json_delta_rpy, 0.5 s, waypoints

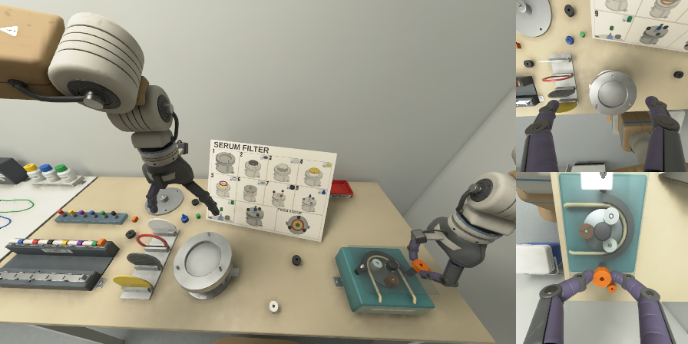R 307 -376 123, 0 0 -100, 100 -2 0, 21, tips 0 -19 145, 0 19 146. L 363 190 230, 0 0 -100, 0 -100 0, 126, tips 0 75 146, 0 -74 147. Base. Camera 109 2 555, 78 4 -63, 4 -100 0

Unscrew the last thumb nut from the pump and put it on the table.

{"right": {"position": {"x": -1.2, "y": -1.9, "z": 0.5}, "rotation": {"roll": 0.2, "pitch": 0.0, "yaw": 61.2}, "grip": 0.04, "thumb": {"thumb_x": 0.0, "thumb_y": 26.1, "thumb_z": -12.1}, "index": {"index_x": 0.0, "index_y": -37.1, "index_z": -20.6}}, "left": {"position": {"x": -0.4, "y": 0.2, "z": 0.1}, "rotation": {"roll": -0.1, "pitch": -0.1, "yaw": 0.0}}, "base": {"forward": 0.1, "left": 0.0, "turn_left": 0.0}}
